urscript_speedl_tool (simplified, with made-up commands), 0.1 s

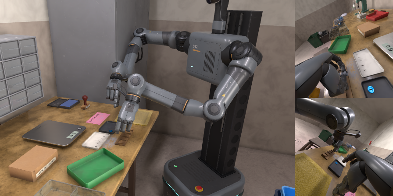R -146 450 1063, -3 93 -37, -10 -37 -92, 55, tips 17 -1 125, 28 97 126, 6 44 73, -13 40 65. L -101 492 863, -22 97 10, 6 -9 99, 1, tips 17 -33 107, 25 -56 109, 6 -45 64, -13 -42 57. Camera 531, 1 36 93, 100 -4 0

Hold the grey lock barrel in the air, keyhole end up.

right: speedl(in_tool([0.003, 0.043, 0.019, 0.13, 0.04, -0.12]), a=5)
right: rq_move(116)
right: set_thumb([0.000, 0.000, 0.000])
right: set_index([-0.002, -0.030, -0.004])
right: set_middle([0.000, 0.000, 0.000])
right: set_ring([0.000, 0.000, 0.000])
left: speedl(in_tool([0.051, -0.013, -0.080, -0.42, 0.49, 0.16]), a=5)
left: rq_move(255)
left: set_thumb([0.000, 0.000, 0.000])
left: set_index([0.000, 0.000, 0.000])
left: set_middle([0.000, 0.000, 0.000])
left: set_ring([0.000, 0.000, 0.000])
